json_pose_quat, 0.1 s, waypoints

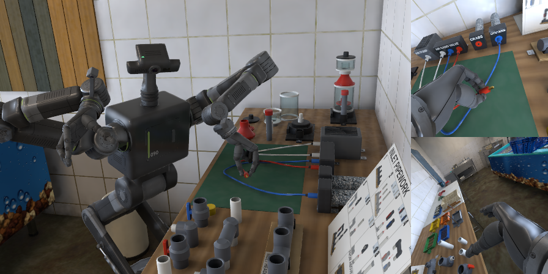R 365 -414 306, 87 -10 -49, -16 -99 -7, 96, tips 15 -12 123, 21 106 124, 4 106 125, -13 107 122, -28 104 102. L 441 84 71, 14 -23 -96, -62 -78 9, 9, tips 15 -33 124, 24 -57 126, 5 -56 126, -10 -43 56, -22 -42 51. Base. Camera 1259 -855 669, -68 64 -35, 70 71 -7
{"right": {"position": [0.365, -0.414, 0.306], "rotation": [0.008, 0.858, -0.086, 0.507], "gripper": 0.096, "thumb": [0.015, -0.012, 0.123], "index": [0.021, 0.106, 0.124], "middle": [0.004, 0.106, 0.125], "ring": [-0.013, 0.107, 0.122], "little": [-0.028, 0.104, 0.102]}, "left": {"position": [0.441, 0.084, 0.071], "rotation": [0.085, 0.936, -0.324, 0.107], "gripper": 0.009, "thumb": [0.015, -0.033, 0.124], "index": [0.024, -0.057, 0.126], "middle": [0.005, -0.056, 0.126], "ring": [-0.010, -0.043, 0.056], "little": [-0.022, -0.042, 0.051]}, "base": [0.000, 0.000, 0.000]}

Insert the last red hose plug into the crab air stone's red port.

{"right": {"position": [0.365, -0.414, 0.305], "rotation": [0.009, 0.858, -0.086, 0.507]}, "left": {"position": [0.470, 0.112, 0.070], "rotation": [0.128, 0.969, -0.174, 0.117], "gripper": 0.000, "thumb": [0.017, -0.053, 0.117], "index": [0.022, -0.046, 0.122], "middle": [0.005, -0.047, 0.121], "ring": [-0.011, -0.044, 0.055]}, "base": [0.000, -0.001, 0.000]}
